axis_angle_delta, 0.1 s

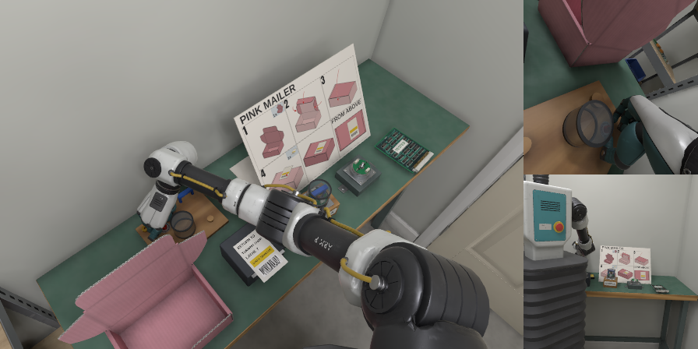R 477 -431 839, 17 -6 -98, 30 95 0, 13, tips 17 27 107, 18 66 107, 7 43 74, -9 40 66, -21 39 60. Base. Camera 169 -61 1738, 7 -54 -84, -99 -15 1

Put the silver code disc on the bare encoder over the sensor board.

position: 0.1 0.0 -0.7; rotation: -0.84 -0.50 -0.22 0.1; gripper: 1.3; thumb: 0.0 0.0 0.0; index: 0.0 0.0 0.0; ring: 0.0 0.0 0.0; little: 0.0 0.0 0.0
base: 0.0 0.0 0.0
